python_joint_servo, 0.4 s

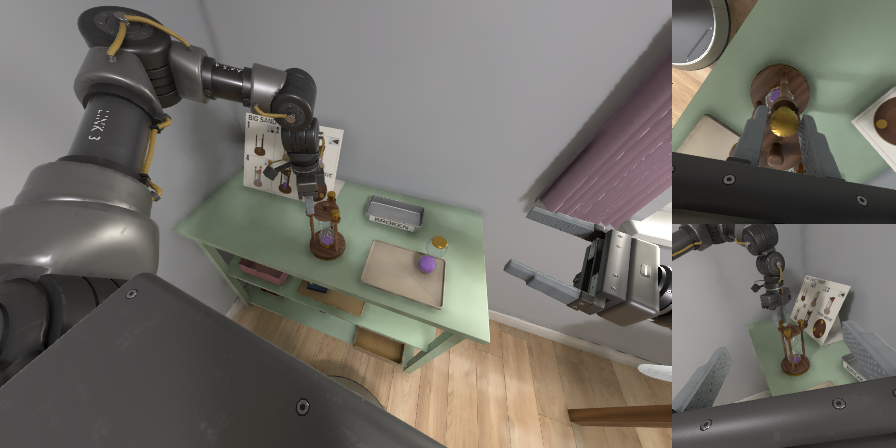R joints 33 45 -7 137 -53 10 -99, 426 -134 1184, 25 97 -7, 97 -24 8, 110. L joints 115 40 -120 110 -71 13 101, 502 303 1006, 0 0 -100, 83 55 0, 32. Torso joints 757. Camera 120 34 1450, 59 29 -75, 44 -90 0
right.servo_j([0.572, 0.792, -0.118, 2.399, -0.933, 0.178, -1.723])
right.gripper.move(0.110)
left.servo_j([2.003, 0.690, -2.098, 1.913, -1.233, 0.232, 1.761])
left.gripper.move(0.032)
torso.move(0.757)

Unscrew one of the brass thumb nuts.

right.servo_j([0.571, 0.791, -0.119, 2.399, -0.933, 0.177, -1.724])
left.servo_j([2.040, 0.670, -2.167, 1.914, -1.177, 0.248, 0.837])
